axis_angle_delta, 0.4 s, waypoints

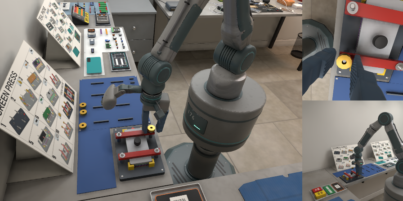R 459 63 59, 4 -1 -100, 91 -40 4, 33. Base. Camera 754 540 657, -41 -65 -64, -87 49 6

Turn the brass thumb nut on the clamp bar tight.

position: -0.1 1.4 0.0; rotation: 0.00 0.00 1.00 53.7
base: 0.0 0.0 0.0
